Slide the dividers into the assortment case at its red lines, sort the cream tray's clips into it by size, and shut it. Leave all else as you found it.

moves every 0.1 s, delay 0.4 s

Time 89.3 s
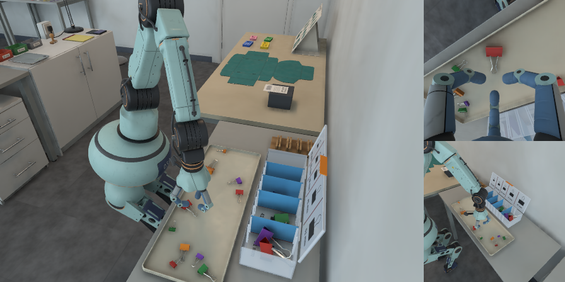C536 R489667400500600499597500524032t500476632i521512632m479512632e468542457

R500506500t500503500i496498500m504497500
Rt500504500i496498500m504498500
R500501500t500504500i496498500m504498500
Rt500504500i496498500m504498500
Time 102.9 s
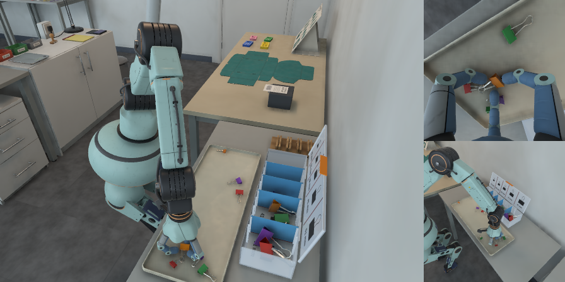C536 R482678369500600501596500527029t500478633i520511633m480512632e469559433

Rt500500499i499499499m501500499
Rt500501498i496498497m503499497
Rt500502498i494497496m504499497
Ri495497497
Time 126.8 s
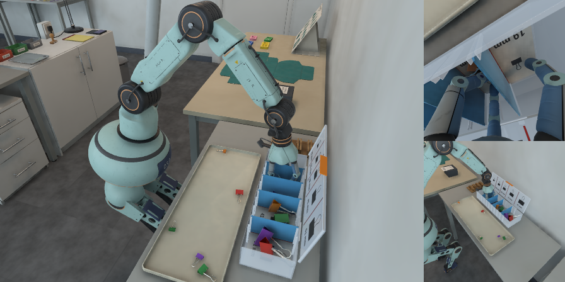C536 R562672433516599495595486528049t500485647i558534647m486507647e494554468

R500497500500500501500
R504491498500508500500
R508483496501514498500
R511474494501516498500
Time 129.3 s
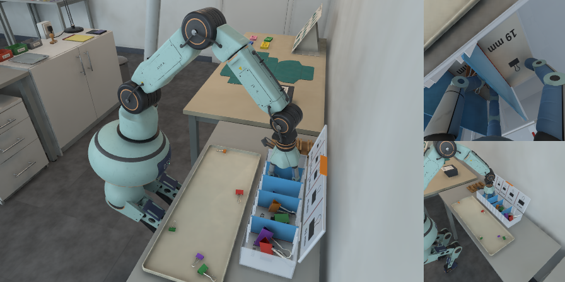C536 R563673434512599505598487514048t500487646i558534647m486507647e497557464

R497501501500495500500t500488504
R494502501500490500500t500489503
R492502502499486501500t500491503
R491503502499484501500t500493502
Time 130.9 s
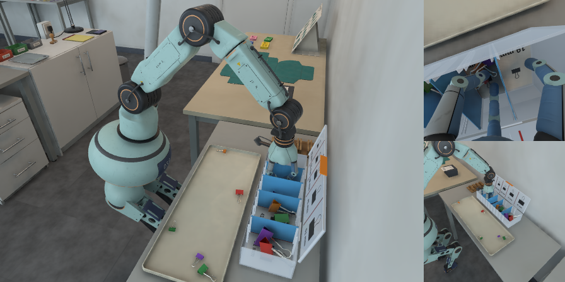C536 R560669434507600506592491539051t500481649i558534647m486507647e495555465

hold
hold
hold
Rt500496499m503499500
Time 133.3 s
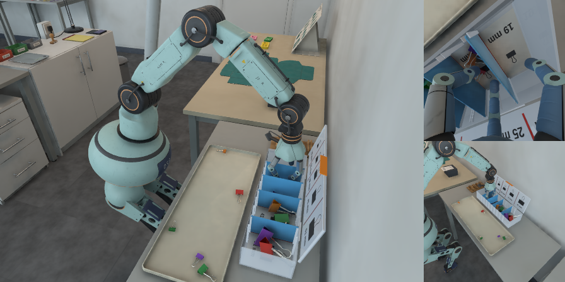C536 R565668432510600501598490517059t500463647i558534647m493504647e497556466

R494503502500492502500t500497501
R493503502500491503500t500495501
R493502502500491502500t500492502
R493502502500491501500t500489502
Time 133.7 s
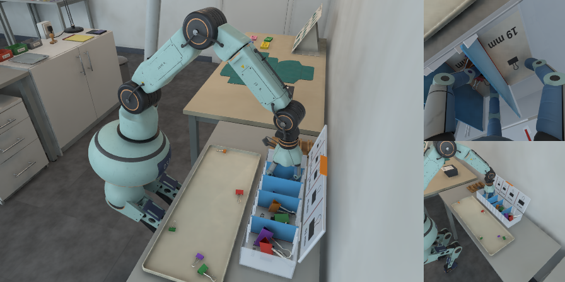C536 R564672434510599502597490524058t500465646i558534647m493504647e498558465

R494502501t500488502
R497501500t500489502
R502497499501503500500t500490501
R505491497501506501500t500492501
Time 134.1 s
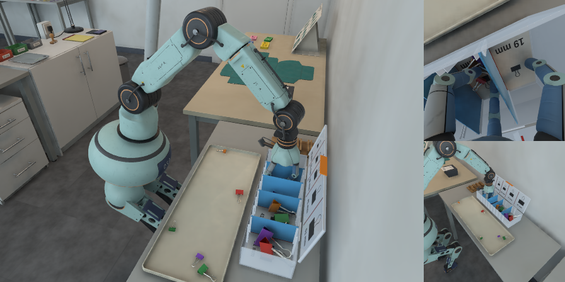C536 R561672434507600503593492535058t500464646i558534647m493504647e497557465

R506483493500508503500t500495500
R505479491498510504500
R504479491498512504500
R502482493499511503500
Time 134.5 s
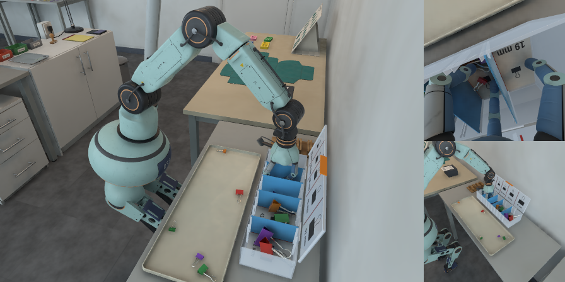C536 R561671434506600503594493535065t500453648i558534647m493504647e497557466

R500490495499506502500
hold
hold
hold
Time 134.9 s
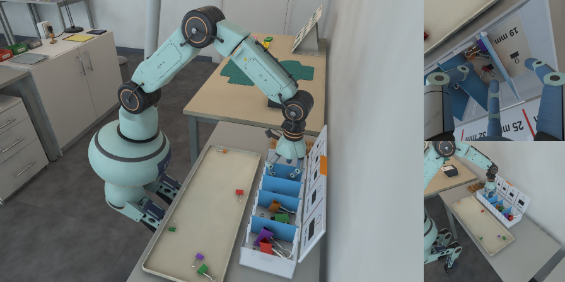C536 R563663431501600501598499520067t500450648i558534647m493504647e497557466

hold
Rt500509500
Rt500511499
Rt500510499
Rt500505499
hold
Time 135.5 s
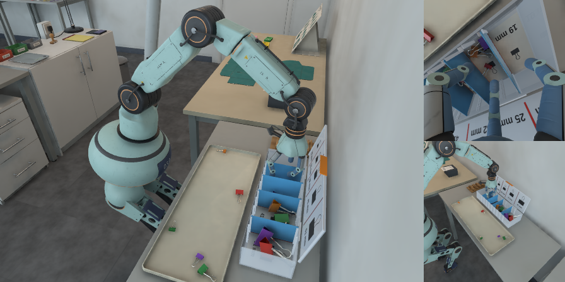C536 R563661430500600500599500517067t500450648i558534647m493504647e496556466

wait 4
R501513500
R502525499500499500500
R502527498
R501523498500499500500
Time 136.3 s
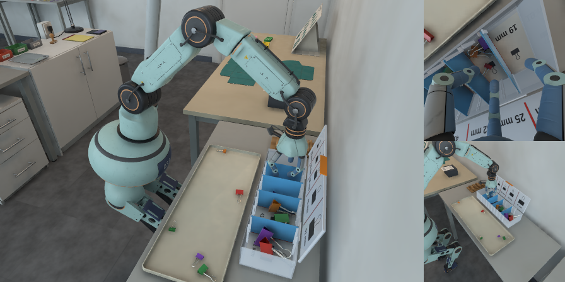C536 R563661430500600500599500517060t500462647i558534647m493504647e496556466

R500516499
R500509500
R500504500
R500502500
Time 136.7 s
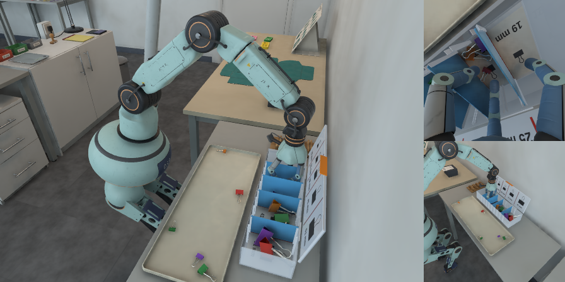C536 R563669429500600500598500517060t500462647i558534647m493504647e500560464

hold
hold
hold
R499500501
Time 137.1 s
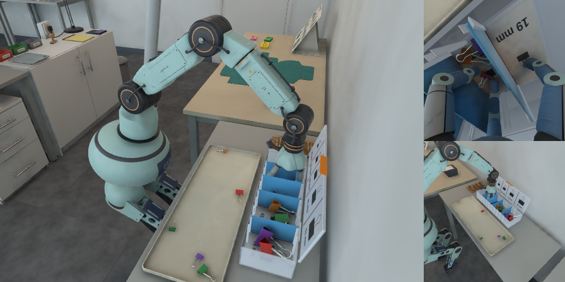C536 R564674429500600500598500518060t500462647i558534647m493504647e501562463

R499501501
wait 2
Rt500503501m501499500
hold
Rt500503501m501499499
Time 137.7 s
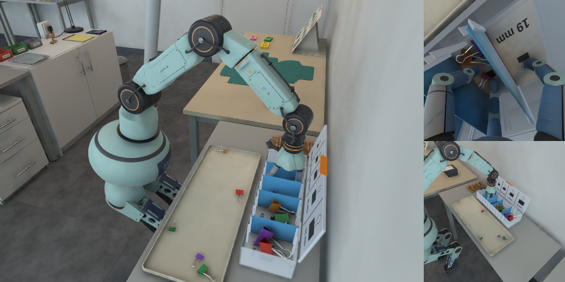C536 R563674429500600500598500518060t500462647i558534647m493504647e501562463

Rt500504501
Rt500504500m499500500
Rt500505500
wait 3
R501501501
Rt500504499
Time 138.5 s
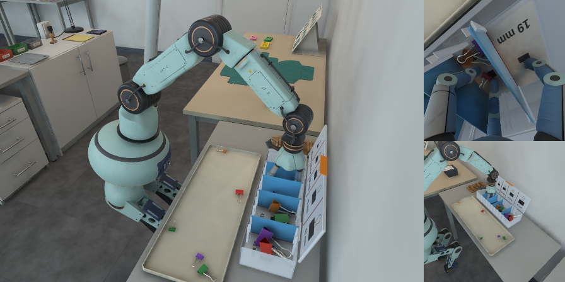C536 R563674429499600500598501518057t500464649i558534647m493503646e501562463

R501500501
Rt500503500
R501500500t500502500
hold
Rt500502500
hold
Rt500503500
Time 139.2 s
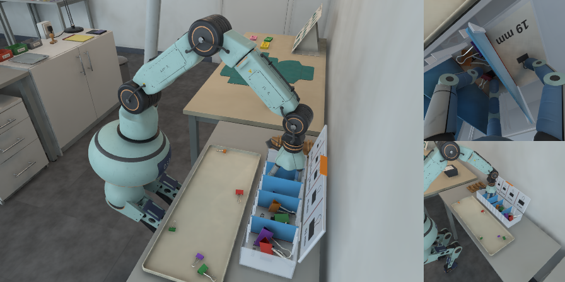C536 R563674430500600500598500518055t500468648i558534647m493503646e501562464

R500500500
R500498500t500503500
R500495501
R500492501
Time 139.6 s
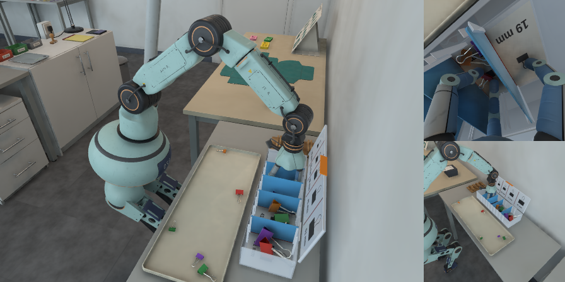C536 R563674430500600500598500518054t500469648i558534647m493503646e501562463

R499489501
R499485501
R499488501
R500494501
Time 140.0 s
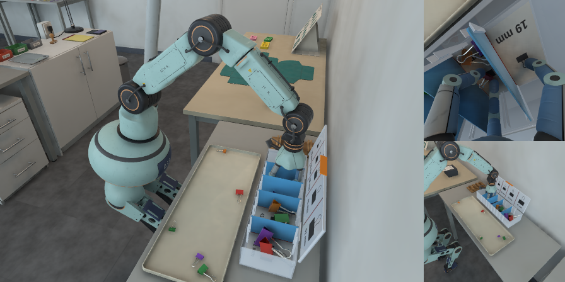C536 R563673430500600500598500518052t500473648i558534647m493503646e501561464

hold
hold
Rt500502499
Rt500498499
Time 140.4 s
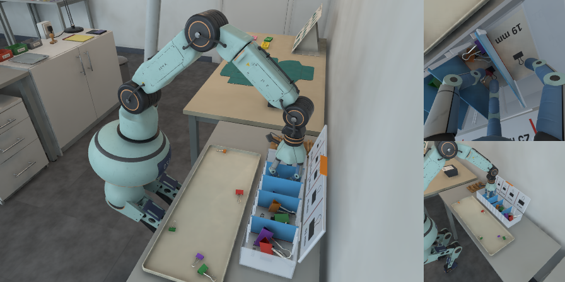C536 R563668430500600500598500518052t500473648i558534647m493503646e499559465

hold
Rt500498499
Rt500497499
Rt500497499
Rt500496500
Rt500495500
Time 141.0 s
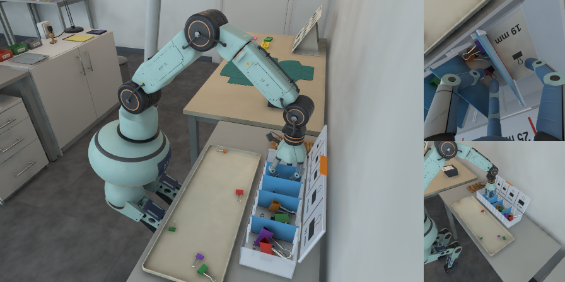C536 R563667430500600500598500518053t500471647i558534647m493503646e499559465

hold
hold
R502509499
R504516499
R504516499
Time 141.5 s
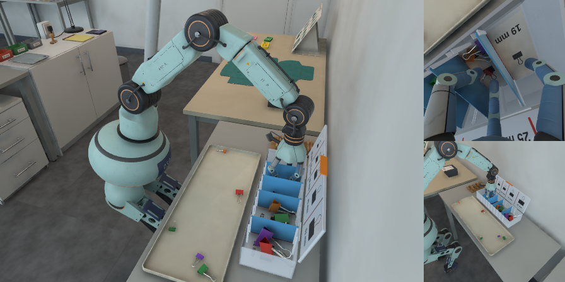C536 R563668430500600500598500518056t500467646i558534647m493503646e499559465

R502511500
R500506500
hold
R500501500
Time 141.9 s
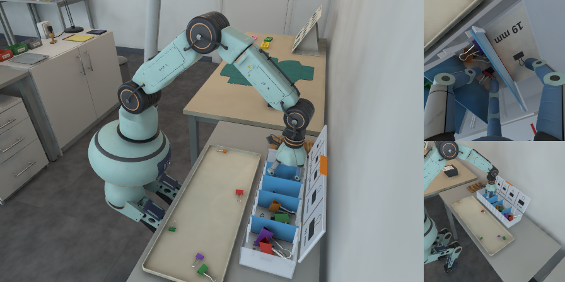C536 R564671430500600500598500518057t500465646i558534647m493503646e500561464

hold
hold
hold
Rt500502501
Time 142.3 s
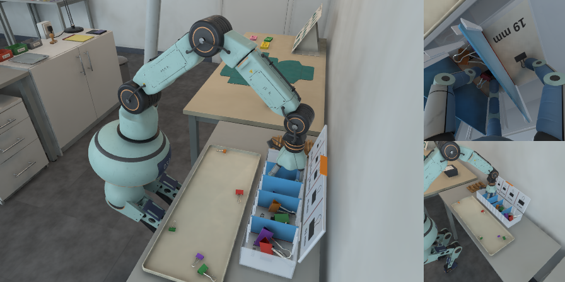C536 R564674430500600500598500518057t500465646i558534647m493503646e502562464

hold
Rt500503501
Rt500504500
Rt500505500
Rt500505500
Rt500505499
Rt500506499
Rt500506499m500501500
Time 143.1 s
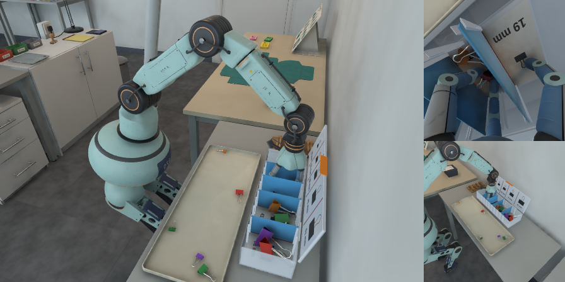C536 R564674430500600500598500518055t500469647i558534647m493503646e502563464

Rt500506499m501500500
Rt500506498
Rm502497499
Rt500503498m502494498
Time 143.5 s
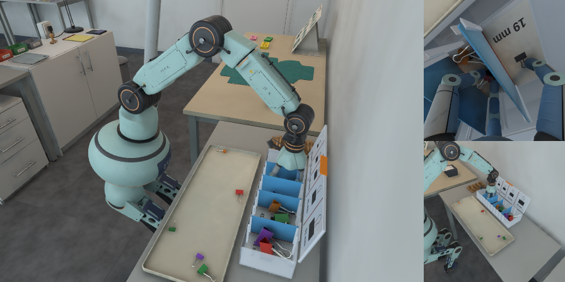C536 R564674430500600500598500518052t500474647i558534647m493504647e502563464

R500499500t500501499m503494498
R500497500
R499495501
R499492501t500498502m499500500
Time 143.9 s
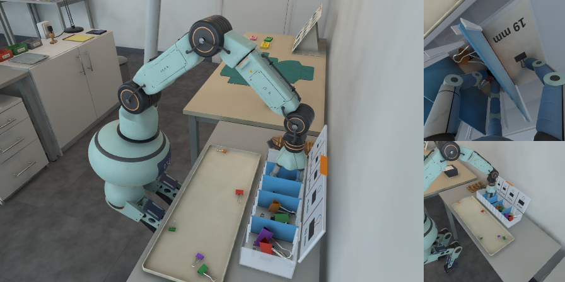C536 R564674430500600500598500518050t500477646i558534647m493506647e502562464

R499487501m498501500
R499485501t500498501
R499490501m499501500
Rt500501499
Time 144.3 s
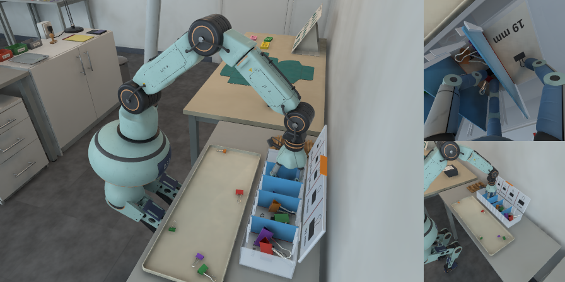C536 R564672430500600500598500518049t500477646i558534647m494503647e501562464

Rm501500500
hold
hold
hold
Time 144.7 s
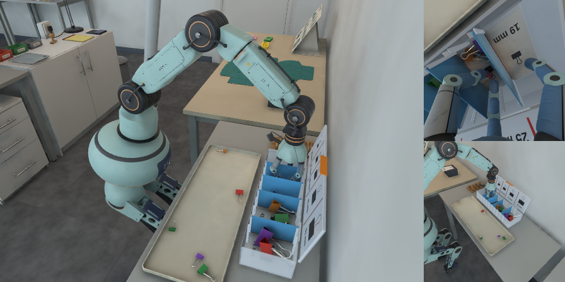C536 R564668430500600500598500518052t500474647i558534647m492504647e499559465

Rt500497500
Rt500497499
Rt500497500
Rt500496500
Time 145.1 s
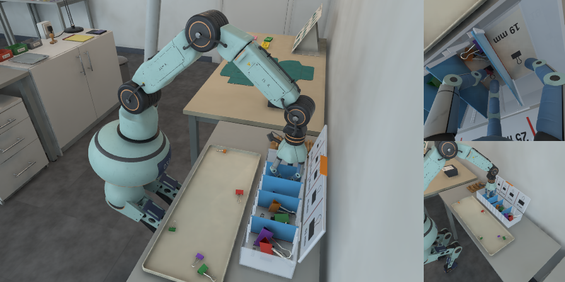C536 R564668430500600500598500518050t500475647i558534647m493504647e499559465

Rt500495500
hold
Rt500495500
hold
hold
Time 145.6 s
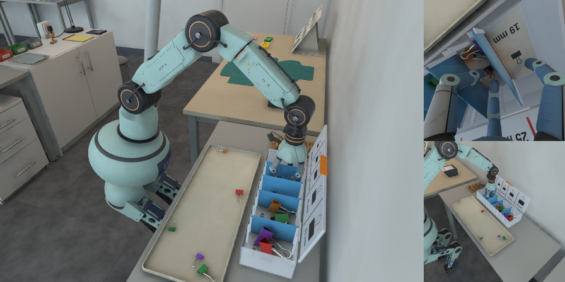C536 R564668430500600500598500518053t500472646i558534647m493504647e499559465

hold
R500502501500497497500
R500504501500494493500
R500506501499492493500
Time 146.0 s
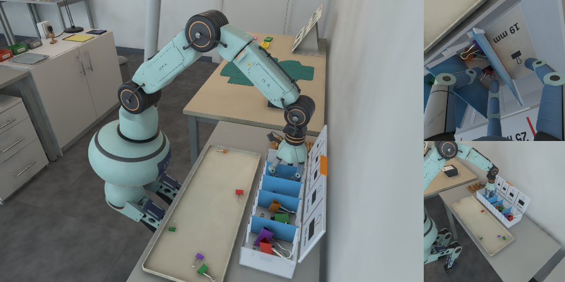C536 R564668430500600500598500518057t500465646i558534647m493504647e499559465

R500509501499493494500
R501510501499496496500
R500510500
R500507500
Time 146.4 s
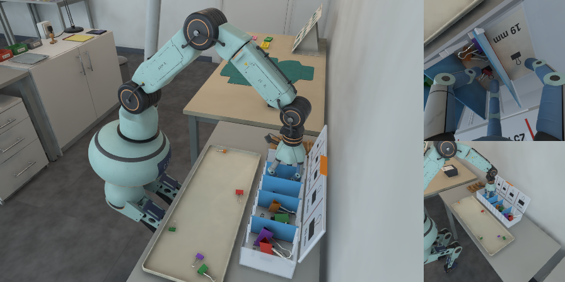C536 R564669431506600500597494524057t500465646i558534647m493504647e498558465

R500504500
R500502500
hold
Rt500499501
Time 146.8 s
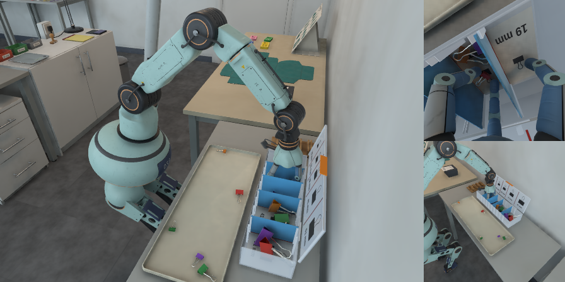C536 R564673431511599499595490529057t500465646i558534647m493504647e498558465

Rt500498501
Rt500501501
hold
hold
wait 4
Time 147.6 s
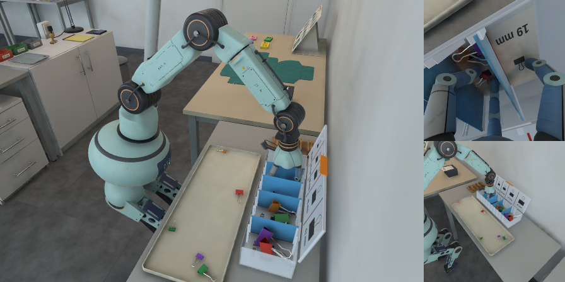C536 R564673431510599499595490529057t500466647i558534647m493504647e498558465

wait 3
R500501500500500502500
R500501500500500504500
hold
R499500500500500501500
Rt500501500
hold
hold
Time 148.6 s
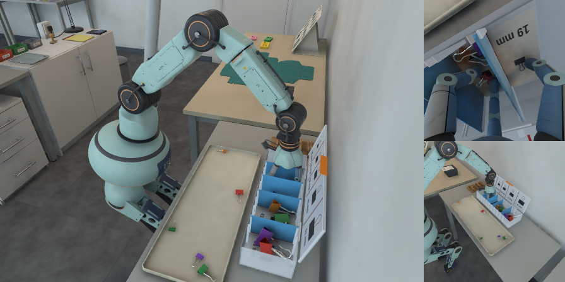C536 R564674431507600499595494529056t500466647i558534647m493504647e499559465

R500500500500500502500
R500499500500500503500
R500500500500500502500
hold
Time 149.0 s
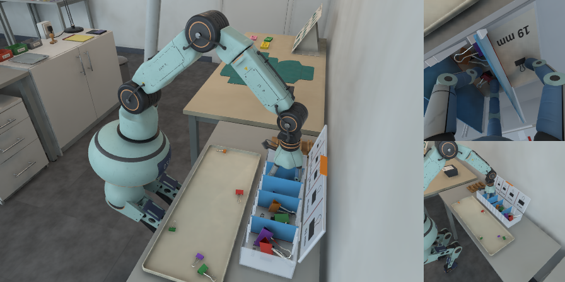C536 R564674431506600499595494529056t500467647i558534647m493504647e499559465

R500500500
hold
hold
Rt500503500
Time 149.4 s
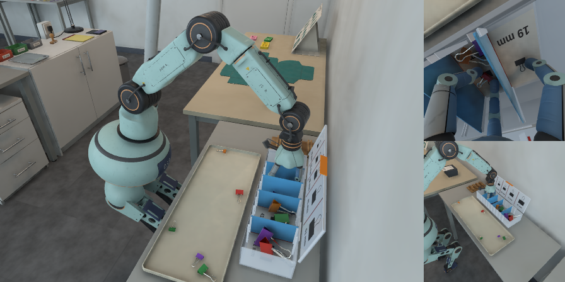C536 R564673431504600499596497529056t500467647i558534647m493504647e500560465

hold
Rt500503500
Rt500502499
hold
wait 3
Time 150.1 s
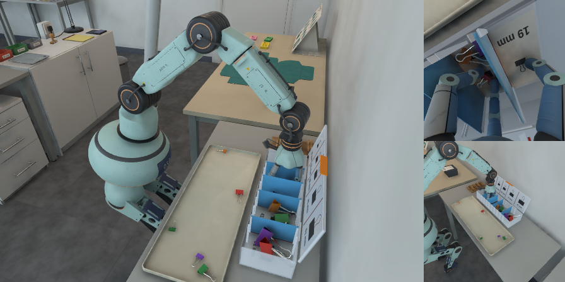C536 R564673431503600499596497529053t500471647i558534647m493504647e500560465

hold
R499501501501500501500
R499501502503500502500
R499501501504500502500
R499502501503500502500
R499502500
R500501500501500501500
R500501500
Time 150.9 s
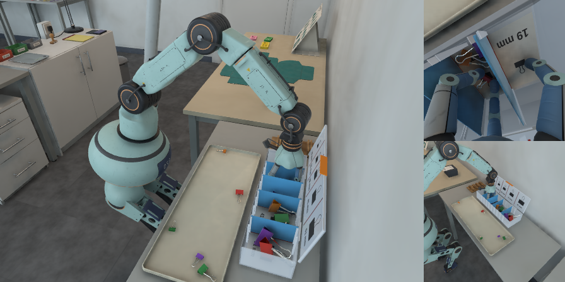C536 R563674432502600502596498529053t500471646i558534647m493504647e500561464

R500502500
Rt500501501
Rm499500501
Rm498500501
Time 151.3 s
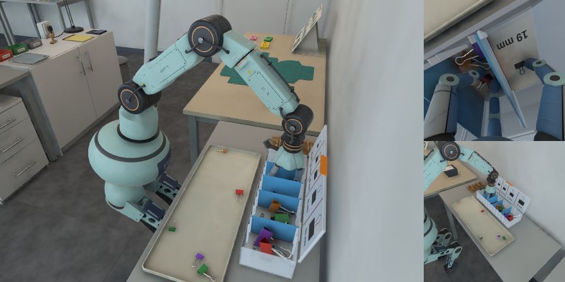C536 R563674432500600504596499529053t500471646i558534647m494504646e501562463

hold
R500502500
R500500500500499500500m498499500
R500497500499498500500
R500497499498495499500m500500499
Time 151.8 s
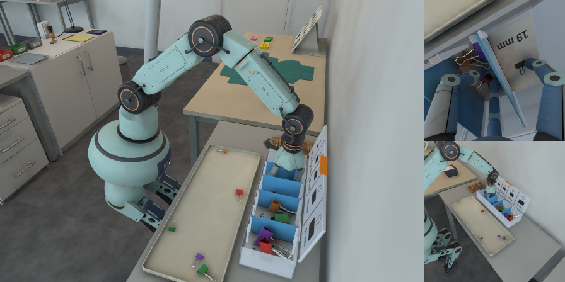C536 R563674432499600504596499529053t500472647i558534647m493504647e501562463

R500498499497493499500m501501500
R500499499497494499500t500500499
R500501499
Rm501500500
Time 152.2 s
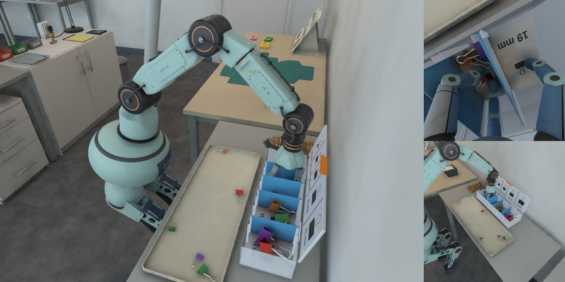C536 R563674432499600503595500531053t500472647i558534647m492503647e501562463

R500503500
R500503500
R500503500
hold
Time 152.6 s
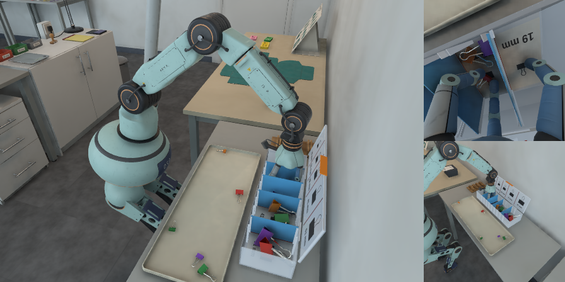C536 R563674431500600500593500538053t500472646i558534647m492504647e500561464

Rm500499500
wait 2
R500499501
R500497501
R500494501
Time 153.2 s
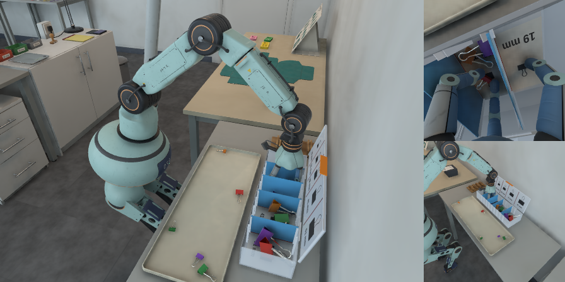C536 R563674431500600500593500538053t500472646i558534647m493504647e501561464

R500491502
R499488502
R499487502
R500491501
hold
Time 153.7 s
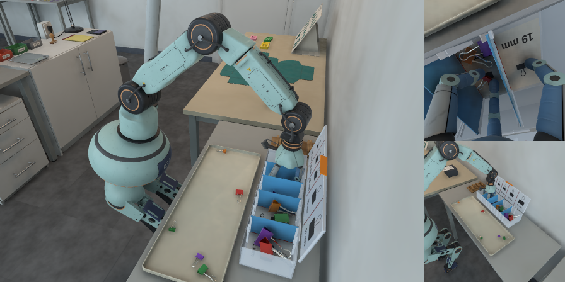C536 R563673431500600500593500537052t500472646i558534647m493504647e500561465

hold
R500500500
Rt500497501
hold
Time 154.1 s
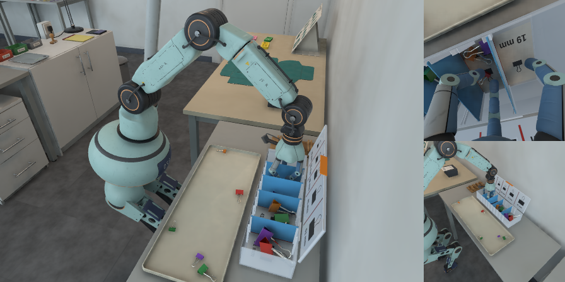C536 R563668432500600500593500537052t500472646i558534647m493504647e498558466

Rt500497500
hold
Rt500498500
Rt500497500
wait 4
R502502497500506499500
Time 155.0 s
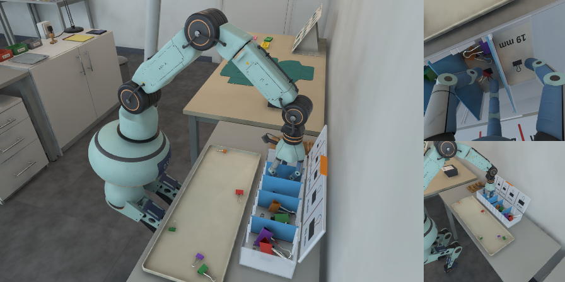C536 R563668432500600500593500537056t500466647i558534647m493504647e498558466

R503504493501513499500
R503507493501515499500
R503510494500514499500
R502510497500508500500
R501508499
R500505500
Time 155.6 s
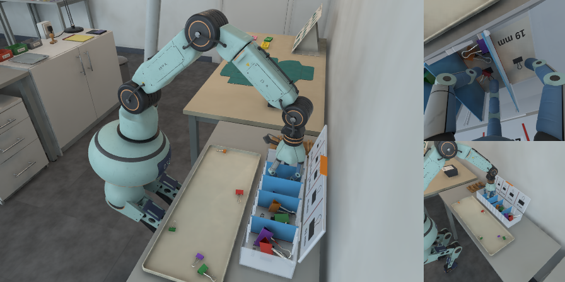C536 R563669431501600500596499529056t500466647i558534647m493504647e499559465

R500503500
hold
hold
hold
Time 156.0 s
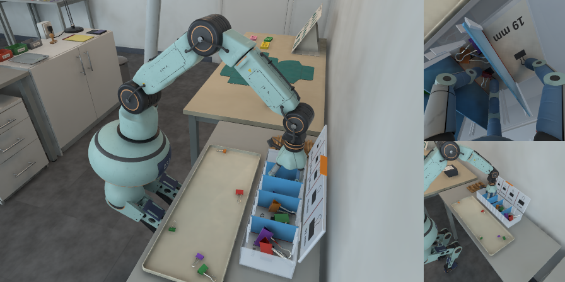C536 R564673429501600501599498516056t500466647i558534647m493504647e501562463

Rt500501501
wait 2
Rt500502500
Rt500503500
hold
Rt500503500
Rt500503500
